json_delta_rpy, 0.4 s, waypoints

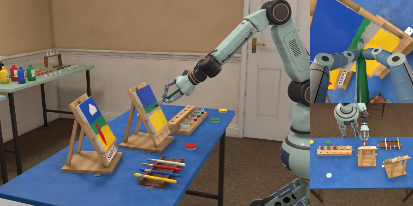R 571 54 214, 75 -21 -62, -60 16 -78, 6, tips 0 -11 145, 10 5 145, -9 5 145. Base. Camera 427 1634 608, 12 -96 -25, -99 -12 -1

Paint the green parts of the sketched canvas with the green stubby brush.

{"arm": {"position": {"x": -11.2, "y": -40.7, "z": -2.6}, "rotation": {"roll": 0.0, "pitch": 0.5, "yaw": -0.4}, "grip": 0.08, "thumb": {"thumb_x": 1.0, "thumb_y": 19.9, "thumb_z": -12.0}, "index": {"index_x": -22.3, "index_y": -16.4, "index_z": -19.0}, "middle": {"middle_x": 21.1, "middle_y": -14.0, "middle_z": -16.1}}, "base": {"forward": 0.1, "left": 0.0, "turn_left": 0.0}}
